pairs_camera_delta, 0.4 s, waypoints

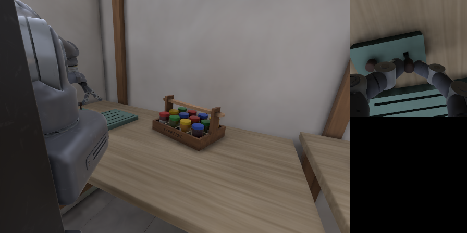R -555 -84 1006, 1 92 40, 66 -30 68, 10, tips 0 -17 175, 30 111 167, 0 16 177, -30 108 170. Base. Camera 364, 5 -94 -33

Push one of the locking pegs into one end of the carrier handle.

position x=+59 y=-52 z=-26 grip=-10 thumb thumb_x=+0 thumb_y=+22 thumb_z=-11 index index_x=+0 index_y=-12 index_z=+7 middle middle_x=+0 middle_y=-35 middle_z=-19 ring ring_x=+0 ring_y=+0 ring_z=+0 | base forward=+0 left=+0 turn_left=+0.0
